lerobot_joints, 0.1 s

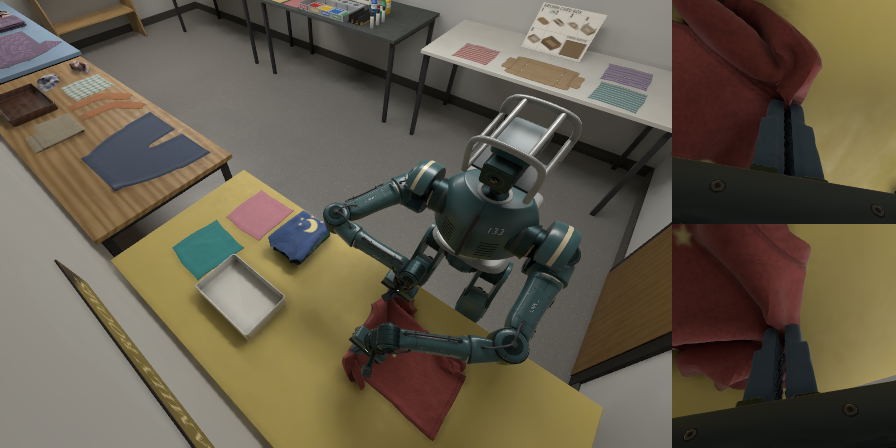R joints 83 30 -96 124 78 -99 89, 332 -115 72, 4 -24 -97, 9 -97 24, 5. L joints 78 5 -85 64 82 -64 65, 558 -91 70, 15 -38 -91, 9 -92 39, 3. Torso joints 363. Base. Camera 830 83 1125, -46 -41 -78, -65 76 -2
{"right_j1.pos": 82.9, "right_j2.pos": 29.8, "right_j3.pos": -96.0, "right_j4.pos": 123.5, "right_j5.pos": 78.2, "right_j6.pos": -99.3, "right_j7.pos": 88.7, "right_grip.pos": 4, "left_j1.pos": 78.0, "left_j2.pos": 4.5, "left_j3.pos": -85.3, "left_j4.pos": 63.6, "left_j5.pos": 81.7, "left_j6.pos": -64.2, "left_j7.pos": 64.6, "left_grip.pos": 3, "t1.pos": 362.7, "forward.pos": 0.0, "left.pos": 0.0, "turn_left.pos": 0.0}

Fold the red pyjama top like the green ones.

{"right_j1.pos": 81.7, "right_j2.pos": 31.4, "right_j3.pos": -96.8, "right_j4.pos": 123.8, "right_j5.pos": 76.4, "right_j6.pos": -97.8, "right_j7.pos": 87.7, "right_grip.pos": 6, "left_j1.pos": 77.4, "left_j2.pos": 2.7, "left_j3.pos": -86.0, "left_j4.pos": 61.2, "left_j5.pos": 81.1, "left_j6.pos": -64.3, "left_j7.pos": 64.2, "left_grip.pos": 0, "t1.pos": 362.7, "forward.pos": 0.0, "left.pos": 0.1, "turn_left.pos": 0.0}
